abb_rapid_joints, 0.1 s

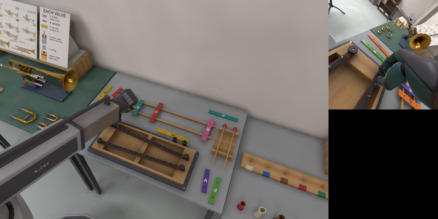R joints -9 74 165 35 -86 -111, 602 193 64, 0 -1 -100, -41 91 -1, 17, tips 14 31 121, 24 61 122, 6 64 122, -8 29 71, -16 30 62. Torso joints 701. Base. Camera 263 -474 1000, 48 43 -76, 68 -74 1
MoveAbsJ [-9.1,74.1,165.0,35.3,-86.3,-111.2], vmax, fine, tool0;
g_MoveTo 16.9;
Set_thumb [13.6,30.6,121.3];
Set_index [23.8,61.5,122.4];
Set_middle [6.2,63.6,121.7];
Set_ring [-8.1,29.0,71.0];
Set_little [-16.5,30.0,61.8];
Set_torso [701.0];
Set_base [0.0,0.0,0.0];

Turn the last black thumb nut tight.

MoveAbsJ [-8.3,72.6,109.4,38.8,-68.3,-90.4], vmax, fine, tool0;
g_MoveTo 1.9;
Set_thumb [17.8,48.4,114.5];
Set_index [21.8,53.7,120.5];
Set_middle [6.0,56.8,118.8];
Set_ring [-8.1,28.0,67.0];
Set_little [-15.5,30.0,58.8];
Set_base [-0.1,0.1,0.0];
